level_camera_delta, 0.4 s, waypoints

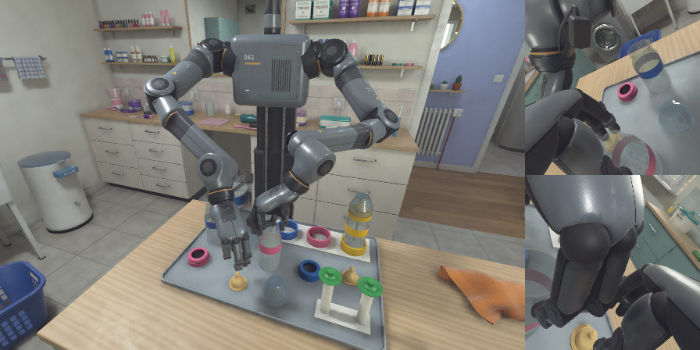R -61 447 470, 0 100 1, 38 1 -93, 40, tips 17 18 124, 26 75 125, 6 75 125, -13 40 67. L 19 411 533, 1 100 0, 99 -1 13, 44, tips 17 -14 123, 26 -74 125, 6 -76 124, -13 -40 65. Camera 550, 0 44 90, 100 0 0

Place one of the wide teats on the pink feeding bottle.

R500513495499499500499t500500500i500500500m500500500r500500500 L500500501500500500485t501491500i500506499m500504500r500500495
